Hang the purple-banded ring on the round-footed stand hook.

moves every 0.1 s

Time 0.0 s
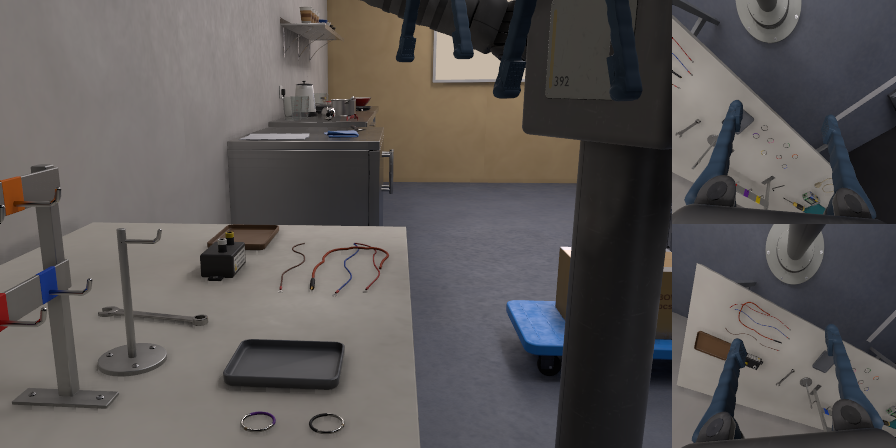C512 R543488498500600500553500415124e512442574 L559501403500600500553500415124e630444359

L500500500500500500460
L492503498499500501460
L479506495498499502460
L463513491497497504460
L449521488495496506460
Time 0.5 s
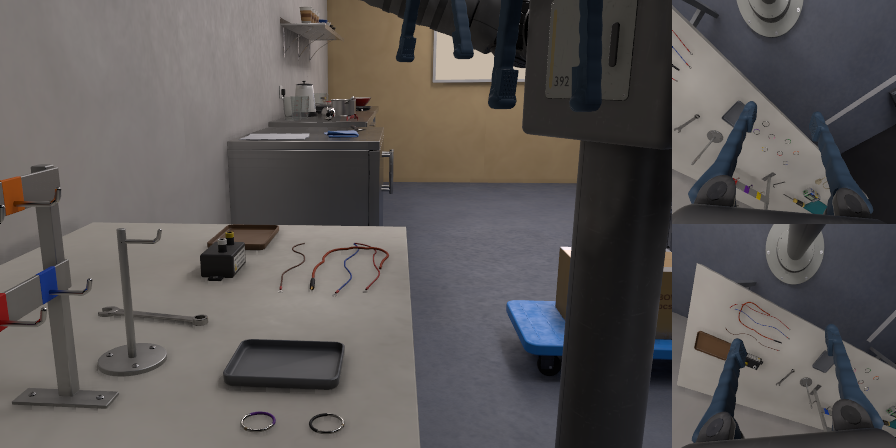C512 R543488498500600500553500415124e512442574 L552504402498600498554499416084e626443360

L441528486494495508460
L437533485494496509460
L437537486494496509464
L438540486493495509500
L439542486493495509500
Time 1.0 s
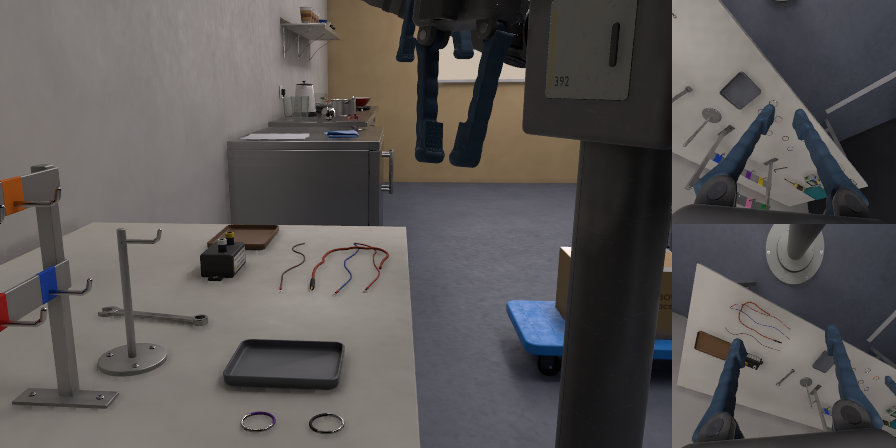C512 R543488498500600500553500415124e512442574 L527517396488599489560498420030e610447363

L441544487493495509500
L442546487493496510500
L444547487493496510500
L445549487493495510500
L447550486493495509500
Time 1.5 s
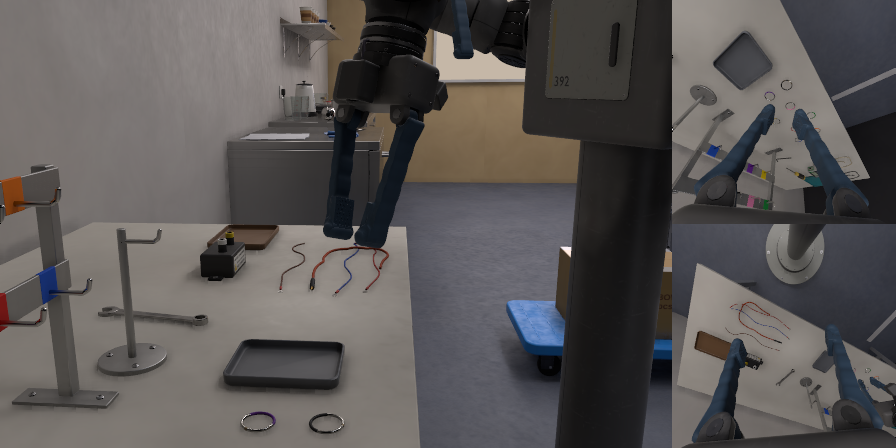C512 R543488498500600500553500415124e512442574 L505536391478595479565498424030e594455368

L448552486493495509500
L450553486493496509500
L453556485495497508500
L457558485496498506500
L464554485
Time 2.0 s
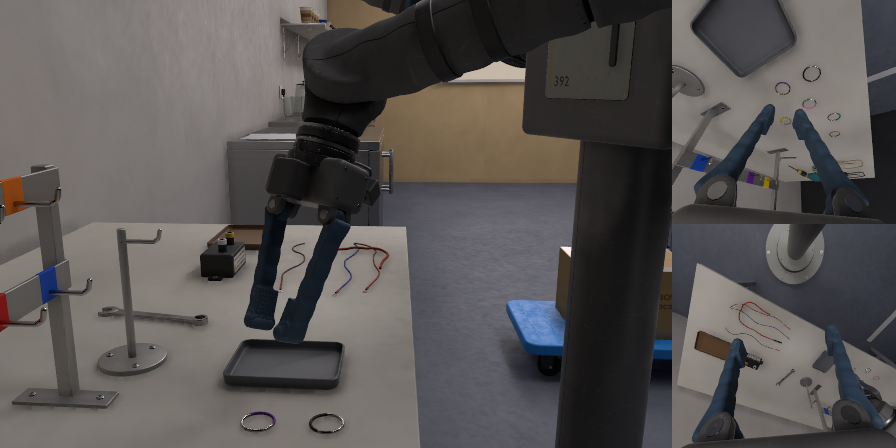C512 R543488498500600500553500415124e512442574 L486558386471591471569499428030e580469376

L474545488
L484531491
L492517495500500502500
hold
hold
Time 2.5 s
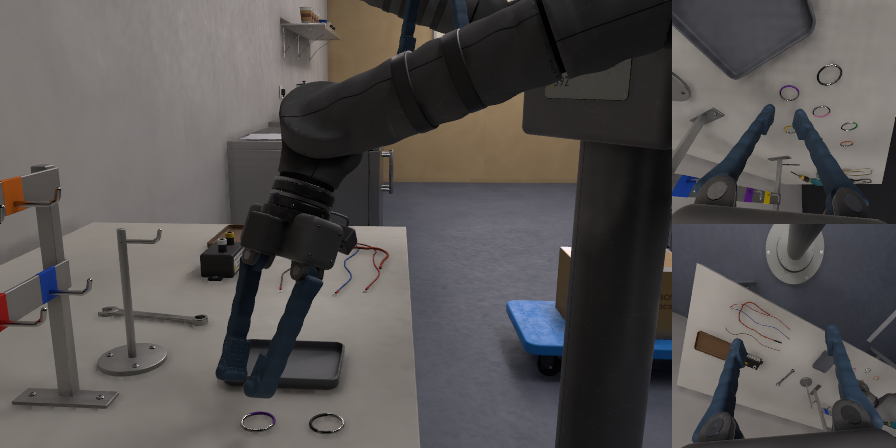C512 R543488498500600500553500415124e512442574 L480567383470591471569500428030e575478380

hold
L500501500
L500507501
L501514502
L501519502
L501521501
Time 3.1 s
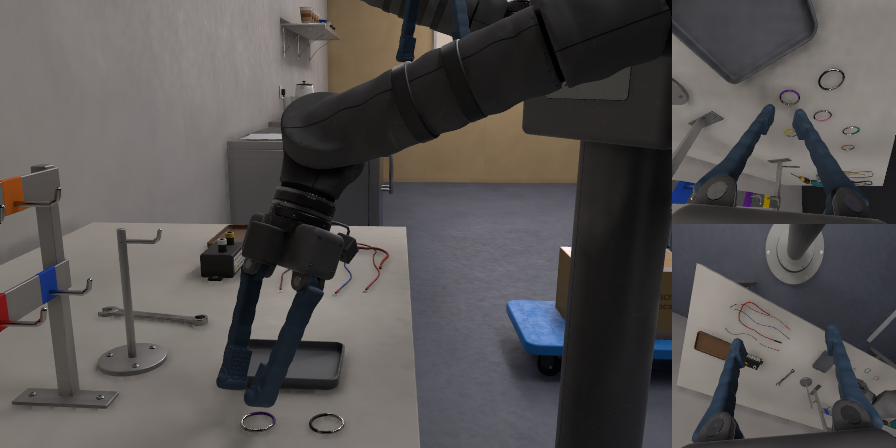C512 R543488498500600500553500415124e512442574 L480571383469591471569500428030e575480381

L500519500
L499516500
L500511500
L500506499
L502505498
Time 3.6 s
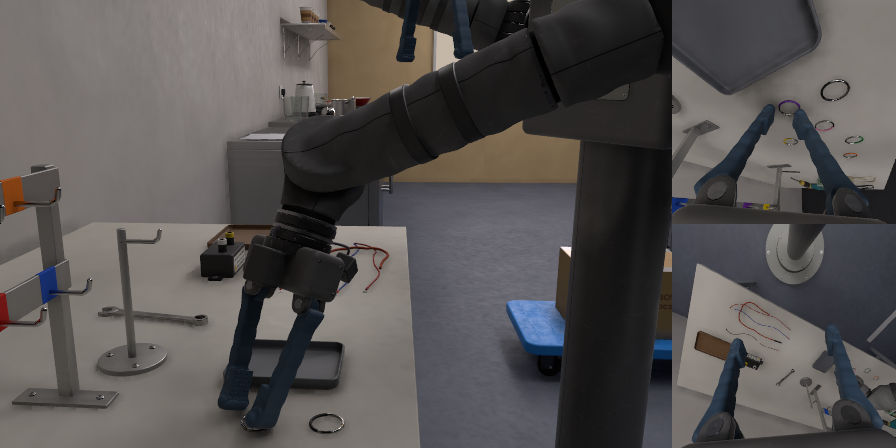C512 R543488499500600500553500415124e512442574 L480576384469591471569500428030e574483382

L504505496
L506505494
L508505492500500500493
L509504492
L507503493500500500483
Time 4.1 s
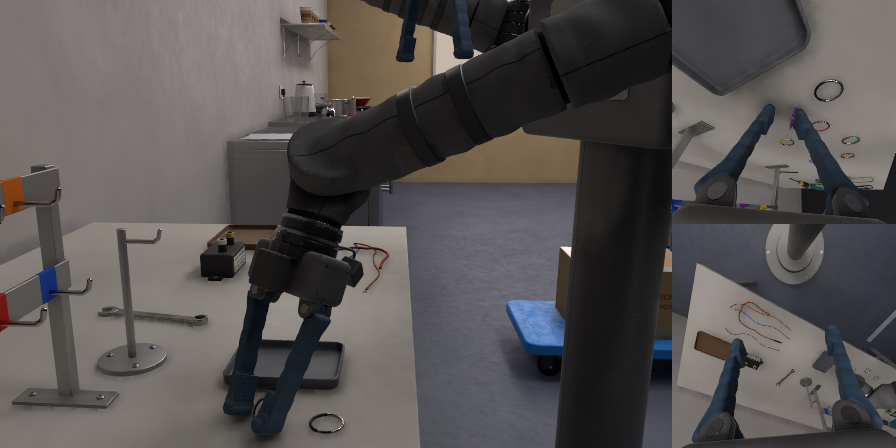C512 R543488498500600500553500415124e512442574 L482576382469590471569500428030e575483380

L506502493
L505502494
hold
L501500498500500500500
L501500499
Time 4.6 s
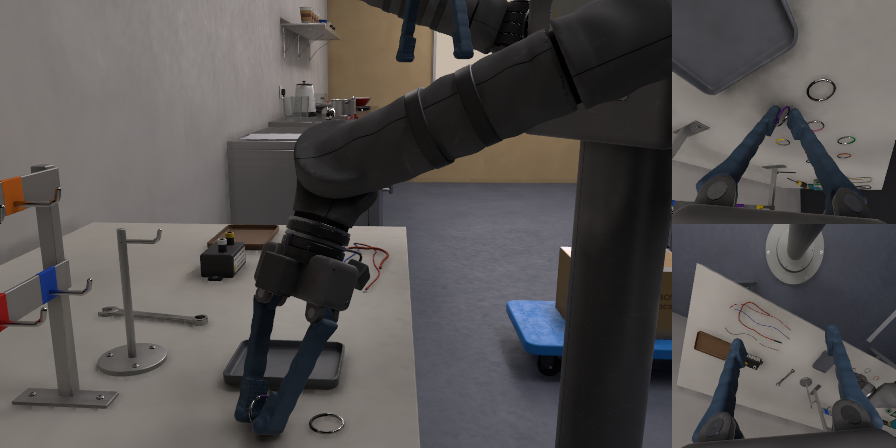C512 R543488498500600500553500415124e512442574 L484577380469591471569500428013e577483379

L501500499500500500496
L500499500
hold
hold
L500498500
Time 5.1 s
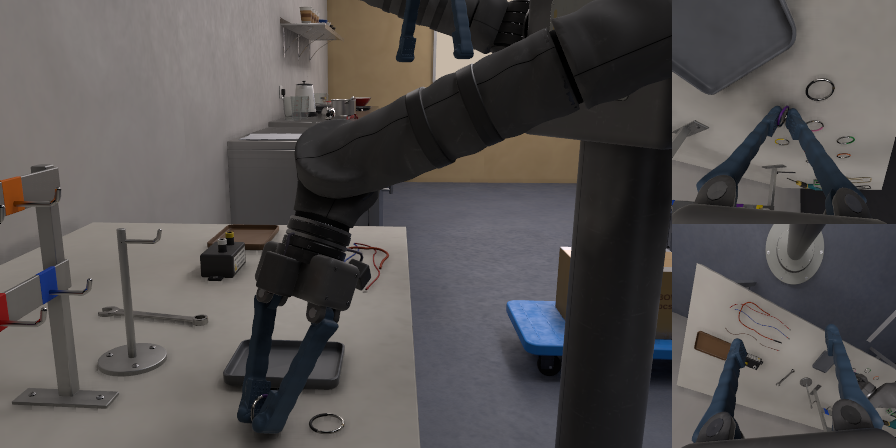C512 R543488498500600500553500415124e512442574 L484577380469591471569500428007e577483379

L500497500
L500494500
L501493501
L502492501
L503492502
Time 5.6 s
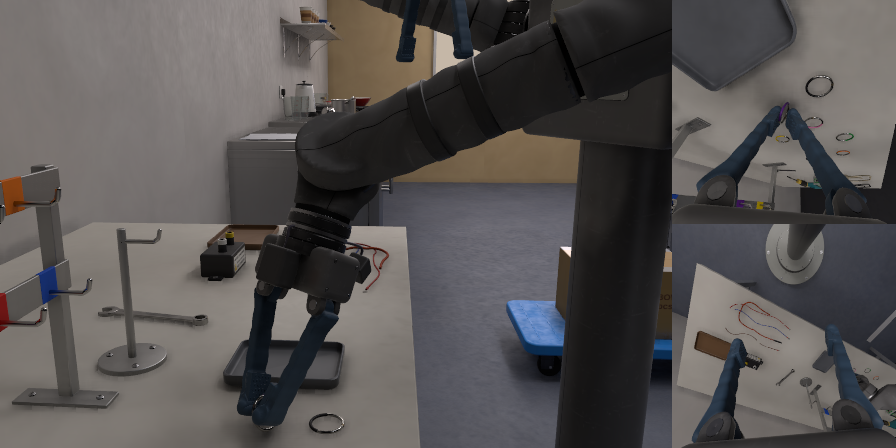C512 R543488498500600500553500415124e512442574 L484574380469591471569500428007e577482378

L503492503
L503492503
L503494502
hold
hold
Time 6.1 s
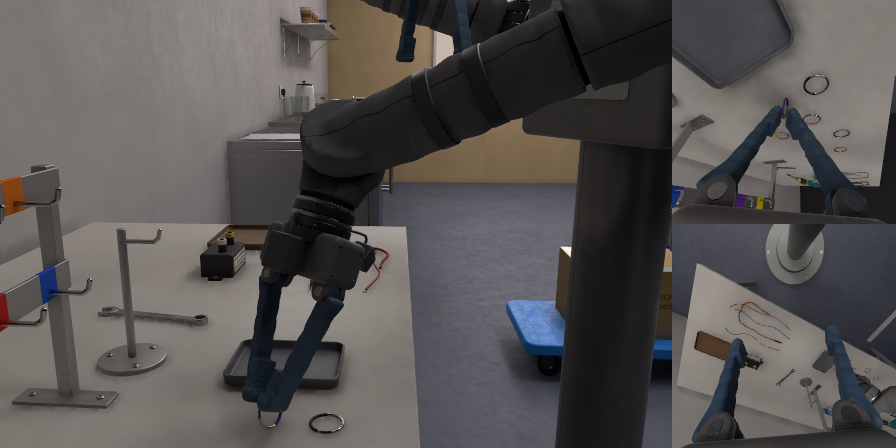C512 R543488498500600500553500415124e512442574 L485572381469591471569500428007e578480377

hold
L500500500500500500493
hold
hold
hold
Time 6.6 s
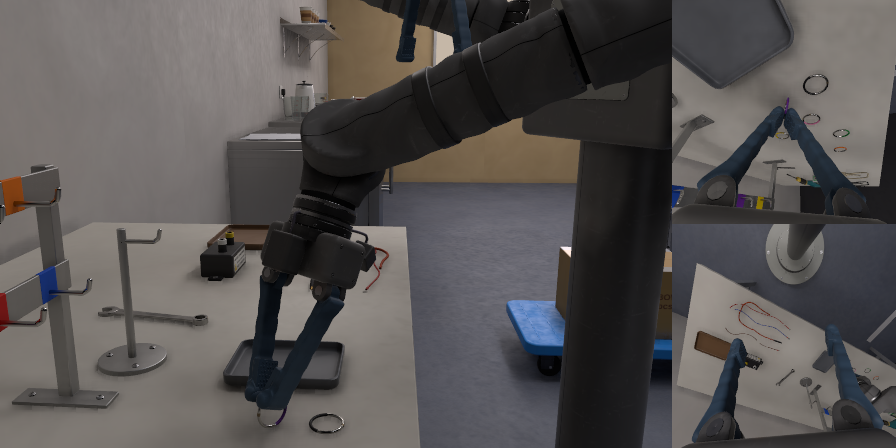C512 R543488498500600500553500415124e512442574 L485572381469591471569500428002e578479377

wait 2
L500497501
L501491502
L504481504
L507471507
L508470507
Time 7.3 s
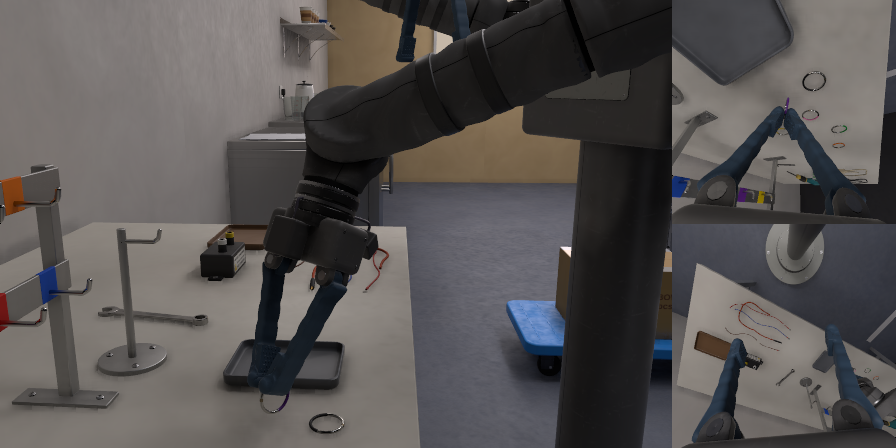C512 R543488498500600500553500415124e512442574 L486567382469590471569500428001e580476376

L505479505
L503490502
hold
hold
hold
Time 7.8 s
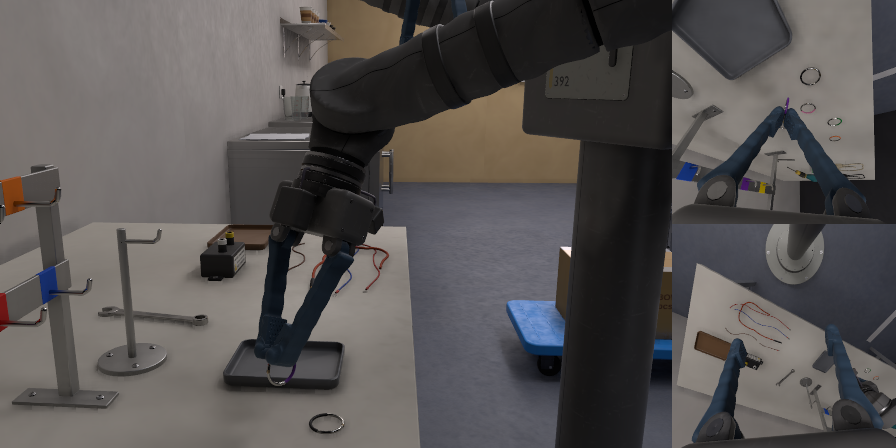C512 R543488498500600500553500415124e512442574 L488562383469591471569500428001e581473375

L499492501496500502500
L497483502492499503500
L493474506486499505500
L489469511482498507500
L485468516480498508500
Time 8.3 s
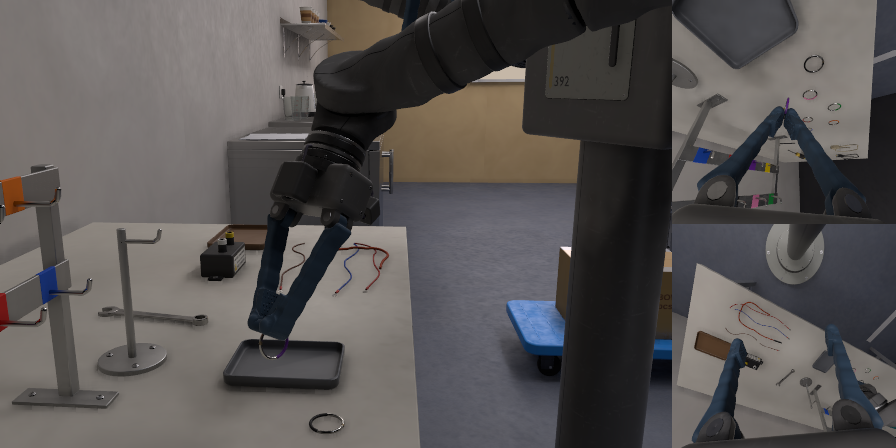C512 R543488498500600500553500415124e512442574 L485554386464583458570494429001e578468377

L482469521479498508500
L480471523478498508500
L479473525478498508500
L478476527478497509500
L477478528478497509500
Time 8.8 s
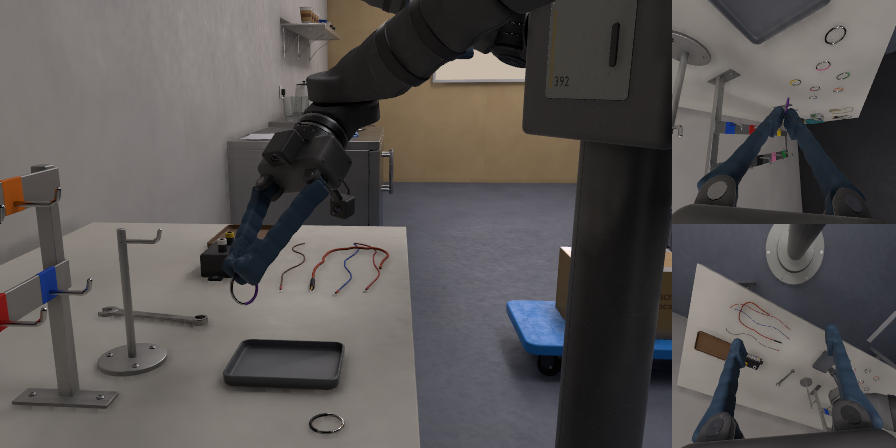C512 R543488498500600500553500415124e512442574 L477543395457563435574482435001e566461392

L476480529478498509500
L476481529478498508500
L476482529478498508500
L475483530478498508500
L474484531479498509500
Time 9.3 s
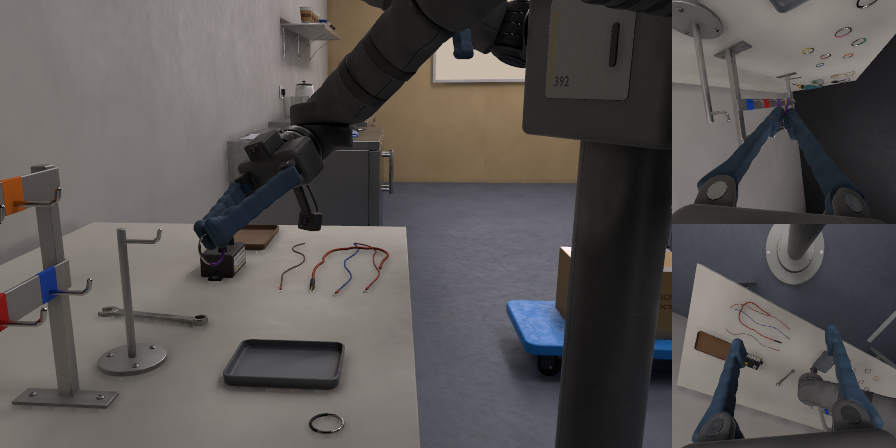C512 R543488498500600500553500415124e512442574 L468536406454535419578472444001e553462417

L474485532480499508500
L475488530486499506500
L478492525
L485496516
L492499508
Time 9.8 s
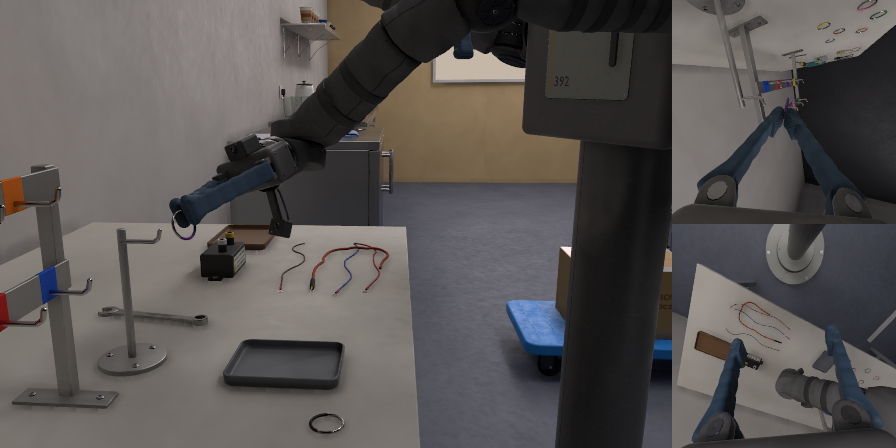C512 R543488498500600500553500415124e512442574 L459532416454520414581470450001e548470438

hold
L499500501
hold
hold
L495502502
L490503505
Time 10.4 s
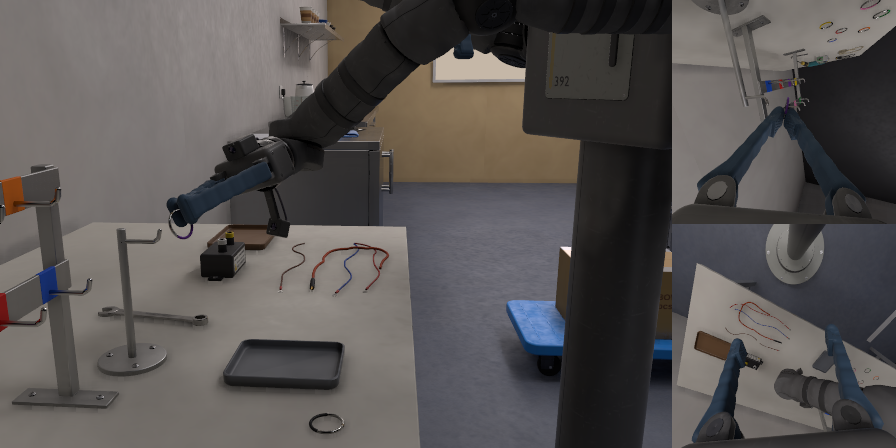C512 R543488498500600500553500415124e512442574 L458532417453520414581470449001e548471438

L486505507
L486506507
L487507507
L489508506
L491508506
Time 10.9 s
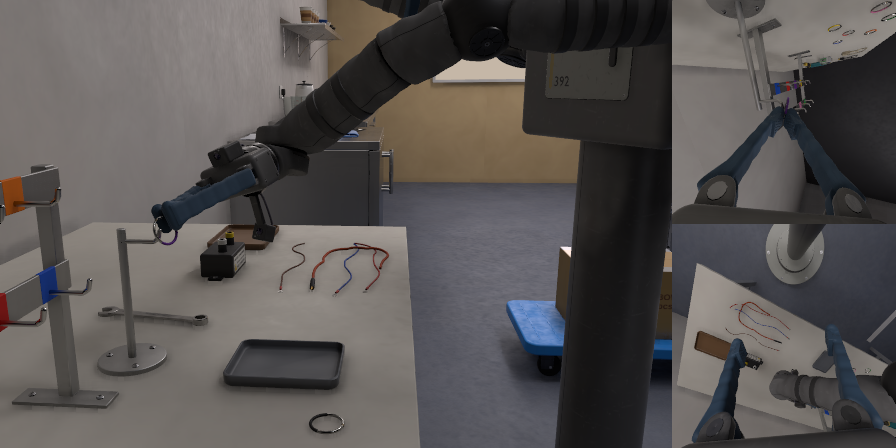C512 R543488498500600500553500415124e512442574 L453535420454520414581470450001e548478444

L493508505
L493507504
L491506503
L490506503500501501500
L491506502
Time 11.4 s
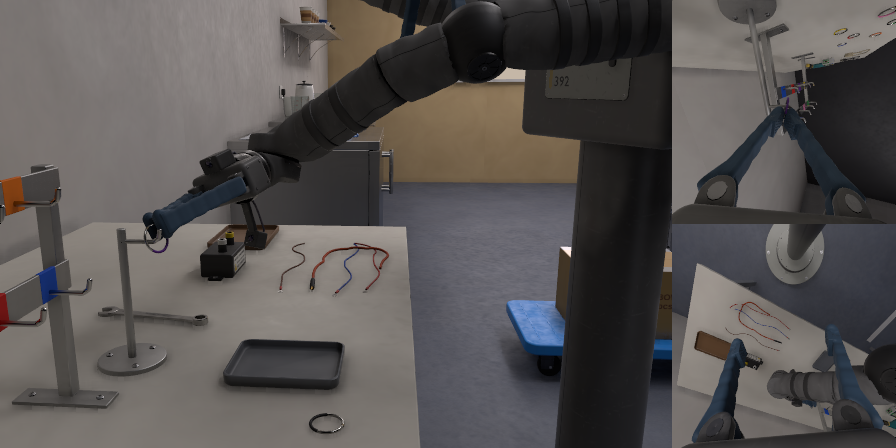C512 R543488498500600500553500415124e512442574 L450537421453520414581470449001e548485448

L494504501
L496502501
hold
hold
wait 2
L499501501500500500510
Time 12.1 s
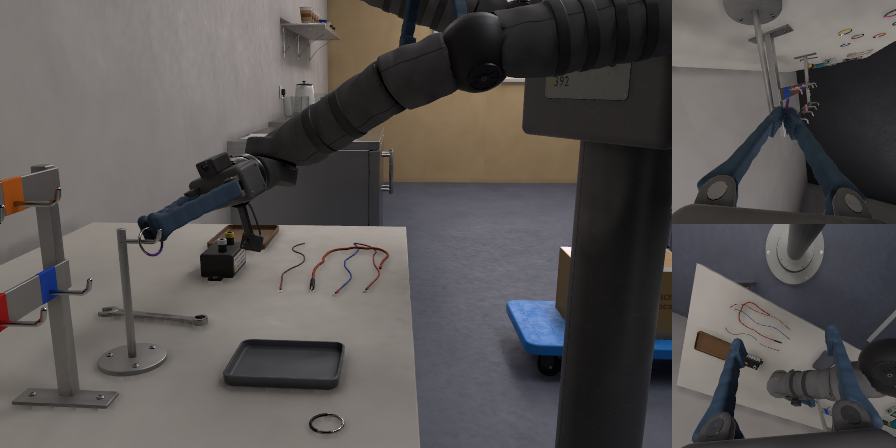C512 R543488498500600500553500415124e512442574 L448538422452519414581470449001e549488450

L498501502500500500508
L498501502
hold
L500499503
L503499507500500499506
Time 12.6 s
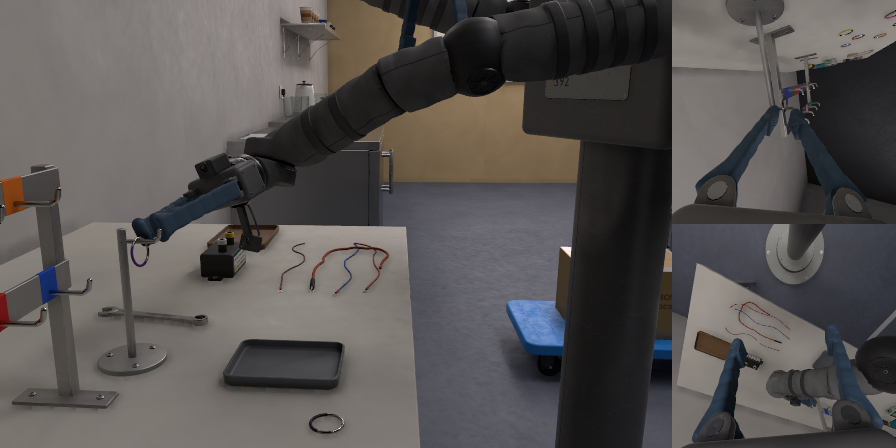C512 R543488498500600500553500415124e512442574 L448538422453519414581470449016e549489451

L507497514501500499500
L511496520503500498531
L520493526507499496500
L529489529511499494540
L541484529515499492540
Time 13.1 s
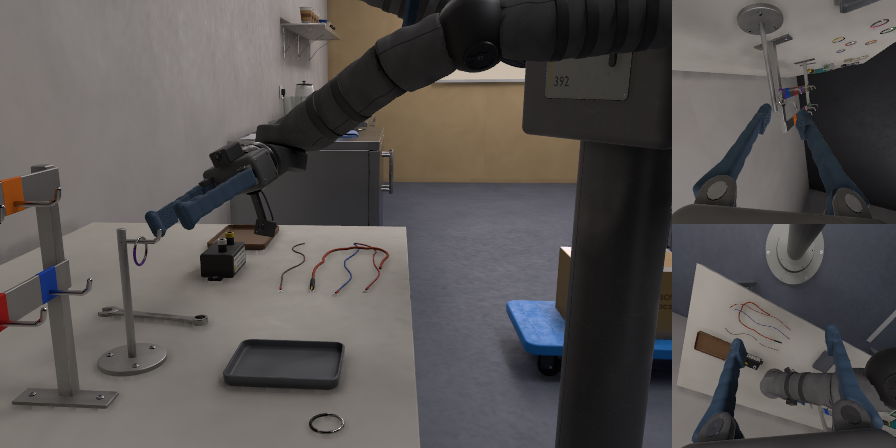C512 R543488498500600500553500415124e512442574 L453537430453526416579470447053e548479450

L550478525517500491540e504431462
L556472520518499490533e509432455
L556468515519499490540
L549471510516499491500
L538477506513499493500
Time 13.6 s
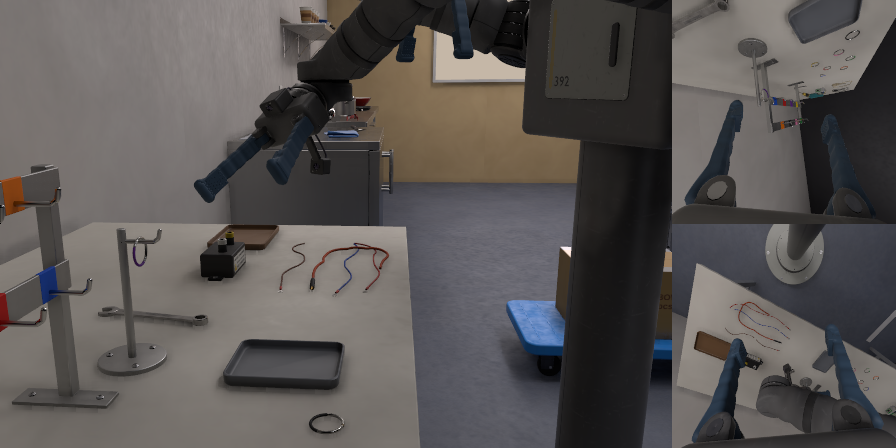C512 R543488498500600500553499415124e512442574 L474527438458550425576474440124e551453433

L524486502508499495500
hold
L505498500502499498500
L501499500
hold
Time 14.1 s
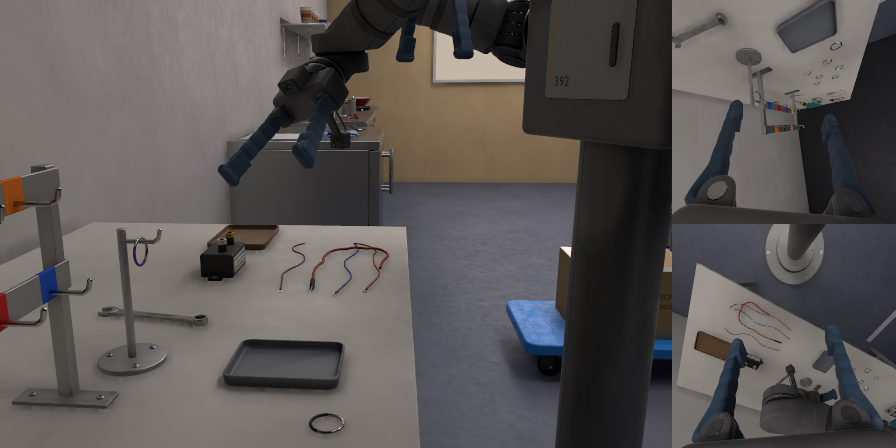C512 R543488498500600500553500415124e512442574 L480523438460558428575475439124e553448428

hold
hold
hold
hold
hold
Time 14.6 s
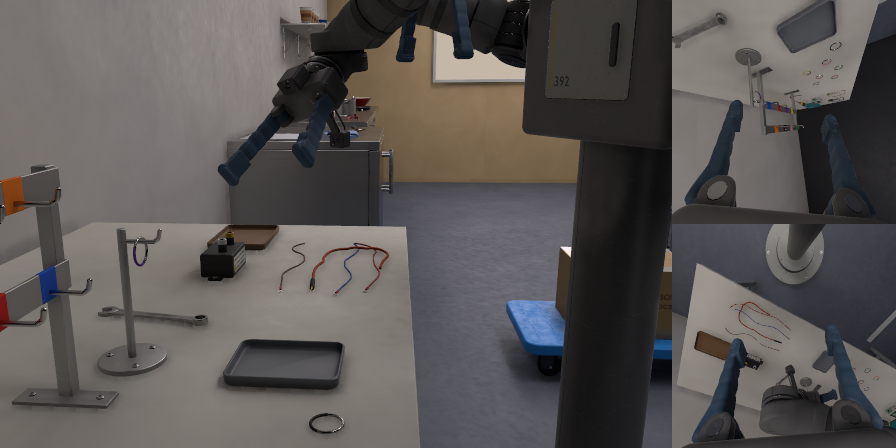C512 R543488498500600500553500415124e512442574 L480523438461558428575475439124e553448428

hold
hold
hold
